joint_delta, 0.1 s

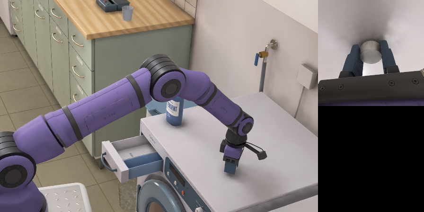R joints 81 64 7 70 -9 47 -125, 400 -818 875, 0 0 -100, -80 61 0, 34. Camera -910 -92 2035, 80 -27 -53, -28 -96 6

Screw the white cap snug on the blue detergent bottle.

R492475506508496519494466
